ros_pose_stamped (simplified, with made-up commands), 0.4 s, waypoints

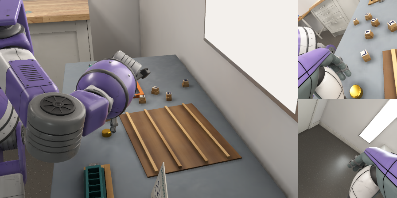R 355 -9 281, 0 0 -100, 100 0 0, 96, tips 15 -12 123, 21 106 124, 4 106 125, -13 107 122. L 21 399 37, 0 0 -100, 77 64 0, 51, tips 15 -13 125, 24 -79 125, 6 -80 125, -10 -40 66. Base. Camera 904 380 532, -89 15 -43, 18 98 -3
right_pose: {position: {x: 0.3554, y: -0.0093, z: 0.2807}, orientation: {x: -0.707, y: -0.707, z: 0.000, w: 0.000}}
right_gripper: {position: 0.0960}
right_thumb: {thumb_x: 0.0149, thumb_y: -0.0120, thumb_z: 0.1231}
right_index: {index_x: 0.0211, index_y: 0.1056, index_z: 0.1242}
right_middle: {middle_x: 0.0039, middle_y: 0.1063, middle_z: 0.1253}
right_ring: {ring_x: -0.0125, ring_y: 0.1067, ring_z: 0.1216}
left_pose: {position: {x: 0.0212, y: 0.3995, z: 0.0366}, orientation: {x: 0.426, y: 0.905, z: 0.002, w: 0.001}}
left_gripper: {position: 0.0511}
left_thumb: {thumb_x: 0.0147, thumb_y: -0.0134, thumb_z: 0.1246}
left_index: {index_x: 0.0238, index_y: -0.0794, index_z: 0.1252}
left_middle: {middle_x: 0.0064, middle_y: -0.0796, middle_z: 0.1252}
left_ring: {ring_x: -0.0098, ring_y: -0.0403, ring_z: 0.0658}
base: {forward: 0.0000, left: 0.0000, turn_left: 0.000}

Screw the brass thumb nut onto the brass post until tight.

right_pose: {position: {x: 0.3553, y: -0.0090, z: 0.2807}, orientation: {x: -0.707, y: -0.707, z: 0.000, w: 0.000}}
left_pose: {position: {x: 0.0193, y: 0.4034, z: 0.0120}, orientation: {x: 0.426, y: 0.905, z: 0.003, w: 0.000}}
left_gripper: {position: 0.0400}
left_thumb: {thumb_x: 0.0147, thumb_y: -0.0190, thumb_z: 0.1246}
left_index: {index_x: 0.0238, index_y: -0.0733, index_z: 0.1252}
left_middle: {middle_x: 0.0064, middle_y: -0.0735, middle_z: 0.1252}
left_ring: {ring_x: -0.0098, ring_y: -0.0403, ring_z: 0.0659}
base: {forward: -0.0001, left: -0.0001, turn_left: 0.000}
